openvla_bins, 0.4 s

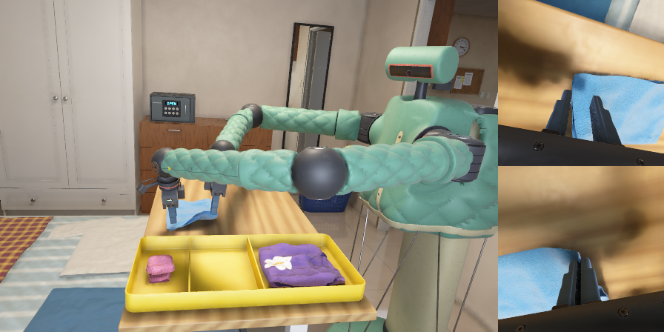R -123 154 1184, -17 95 26, 17 29 -94, 3. L -253 169 1135, -1 87 50, -18 -49 85, 26. Base. Camera 546, 7 -96 -28

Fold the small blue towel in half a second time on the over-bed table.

128 120 128 128 128 128 10 135 133 119 176 124 138 60 128 128 128
